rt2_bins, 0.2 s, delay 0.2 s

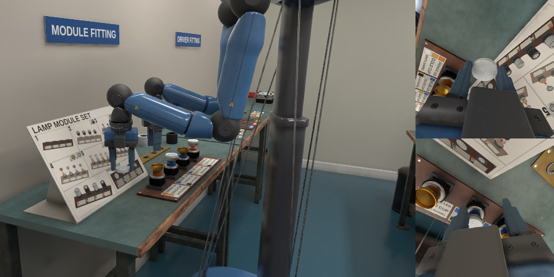R 371 -83 932, 0 1 -100, 40 -92 -1, 62. L 443 180 937, 0 -10 -99, 100 4 0, 45. Base. Camera 238 1248 1314, -5 -97 -25, -100 4 4

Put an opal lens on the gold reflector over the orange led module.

0 128 128 128 128 128 128 87 128 128 128 128 128 128 157 127 121 128
